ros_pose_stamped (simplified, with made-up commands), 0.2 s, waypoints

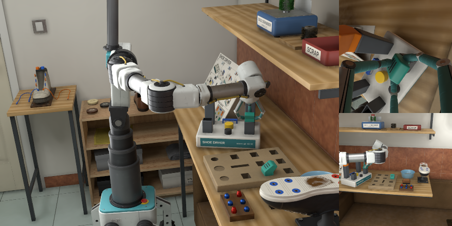R 592 -275 149, 14 54 -83, -19 -81 -56, 31, tips 0 -14 196, 24 10 199, -24 10 199. Base. Camera 203 -1986 888, 2 92 -38, 100 -5 -5
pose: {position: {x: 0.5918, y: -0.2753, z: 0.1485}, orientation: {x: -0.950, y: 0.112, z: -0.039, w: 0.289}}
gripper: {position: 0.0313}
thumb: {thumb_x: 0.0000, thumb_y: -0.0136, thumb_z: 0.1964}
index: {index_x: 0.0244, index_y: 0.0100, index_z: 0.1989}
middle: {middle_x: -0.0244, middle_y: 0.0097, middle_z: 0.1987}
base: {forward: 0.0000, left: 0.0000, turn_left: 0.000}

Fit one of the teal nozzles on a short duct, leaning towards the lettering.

pose: {position: {x: 0.5924, y: -0.2757, z: 0.1484}, orientation: {x: -0.950, y: 0.112, z: -0.037, w: 0.287}}
gripper: {position: 0.0162}
thumb: {thumb_x: 0.0000, thumb_y: -0.0059, thumb_z: 0.1942}
index: {index_x: -0.0056, index_y: 0.0034, index_z: 0.1900}
middle: {middle_x: 0.0056, middle_y: 0.0032, middle_z: 0.1899}
base: {forward: -0.0001, left: 0.0000, turn_left: 0.000}
